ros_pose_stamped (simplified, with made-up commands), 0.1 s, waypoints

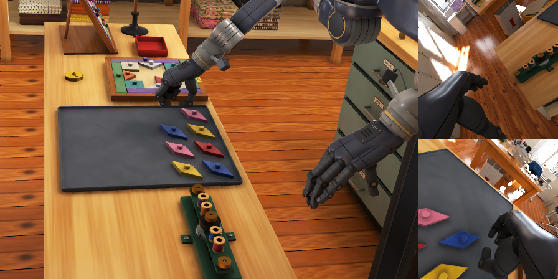R 482 -335 62, 6 -1 -100, 100 -1 6, 10, tips 17 29 106, 17 65 108, 6 44 74, -10 40 66, -21 39 60. L 335 347 252, 0 0 -100, -100 0 0, 96, tips 15 12 123, 21 -106 124, 4 -106 125, -13 -107 122, -28 -104 102. Base. Camera 812 1149 827, -25 -84 -49, -97 23 10
right_pose: {position: {x: 0.4815, y: -0.3351, z: 0.0625}, orientation: {x: 0.709, y: 0.704, z: 0.020, w: 0.024}}
right_gripper: {position: 0.0100}
right_thumb: {thumb_x: 0.0174, thumb_y: 0.0292, thumb_z: 0.1065}
right_index: {index_x: 0.0175, index_y: 0.0649, index_z: 0.1078}
right_middle: {middle_x: 0.0064, middle_y: 0.0436, middle_z: 0.0738}
right_ring: {ring_x: -0.0097, ring_y: 0.0401, ring_z: 0.0662}
right_little: {little_x: -0.0211, little_y: 0.0388, little_z: 0.0596}
left_pose: {position: {x: 0.3352, y: 0.3471, z: 0.2516}, orientation: {x: 0.707, y: -0.707, z: 0.000, w: 0.002}}
left_gripper: {position: 0.0960}
left_thumb: {thumb_x: 0.0150, thumb_y: 0.0120, thumb_z: 0.1231}
left_index: {index_x: 0.0211, index_y: -0.1057, index_z: 0.1242}
left_middle: {middle_x: 0.0040, middle_y: -0.1062, middle_z: 0.1253}
left_ring: {ring_x: -0.0125, ring_y: -0.1069, ring_z: 0.1215}
left_little: {little_x: -0.0282, little_y: -0.1044, little_z: 0.1022}
base: {forward: 0.0000, left: 0.0000, turn_left: 0.000}

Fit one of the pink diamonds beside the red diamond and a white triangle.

right_pose: {position: {x: 0.4851, y: -0.2842, z: 0.0624}, orientation: {x: 0.654, y: 0.756, z: 0.024, w: 0.022}}
right_gripper: {position: 0.0101}
right_thumb: {thumb_x: 0.0174, thumb_y: 0.0287, thumb_z: 0.1061}
right_index: {index_x: 0.0180, index_y: 0.0647, index_z: 0.1085}
right_middle: {middle_x: 0.0064, middle_y: 0.0437, middle_z: 0.0740}
right_ring: {ring_x: -0.0098, ring_y: 0.0409, ring_z: 0.0656}
right_little: {little_x: -0.0216, little_y: 0.0398, little_z: 0.0584}
left_pose: {position: {x: 0.3351, y: 0.3473, z: 0.2513}, orientation: {x: 0.707, y: -0.707, z: 0.000, w: 0.001}}
base: {forward: 0.0003, left: 0.0003, turn_left: 0.000}
